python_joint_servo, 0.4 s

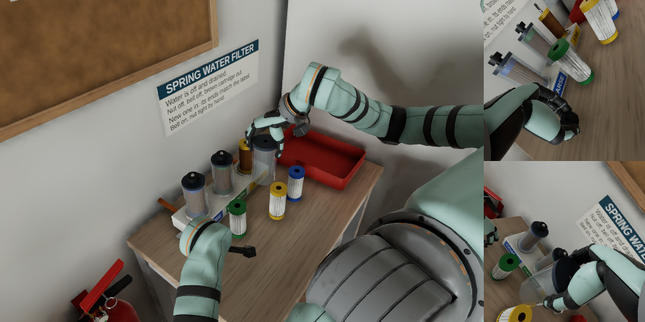R joints 64 13 -41 109 78 -128 91, 443 65 226, 1 0 -100, 88 47 1, 51, tips 12 8 105, 18 71 106, 3 71 105. L joints 4 46 -15 128 59 -83 39, 386 245 40, 0 0 -100, -92 39 0, 21, tips 14 -23 104, 19 -56 105, 4 -58 104. Torso joints 281. Base. Camera -13 420 670, 65 -42 -64, -55 -84 -1
right.servo_j([1.123, 0.234, -0.724, 1.895, 1.364, -2.230, 1.589])
right.gripper.move(0.051)
right.move_thumb(0.012, 0.008, 0.105)
right.move_index(0.018, 0.071, 0.106)
right.move_middle(0.003, 0.071, 0.105)
left.servo_j([0.069, 0.797, -0.258, 2.228, 1.037, -1.442, 0.684])
left.gripper.move(0.021)
left.move_thumb(0.014, -0.023, 0.104)
left.move_index(0.019, -0.056, 0.105)
left.move_middle(0.004, -0.058, 0.104)
torso.move(0.281)
base.move(0.000, 0.000, 0.000)

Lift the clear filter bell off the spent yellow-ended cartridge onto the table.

right.servo_j([1.011, 0.224, -0.944, 2.036, 1.226, -2.167, 1.693])
right.gripper.move(0.036)
right.move_thumb(0.014, 0.035, 0.100)
right.move_index(0.017, 0.053, 0.103)
right.move_middle(0.003, 0.062, 0.104)
left.servo_j([0.070, 0.796, -0.259, 2.227, 1.036, -1.443, 0.684])
left.gripper.move(0.006)
left.move_thumb(0.016, -0.045, 0.096)
left.move_index(0.017, -0.041, 0.099)
left.move_middle(0.004, -0.049, 0.101)
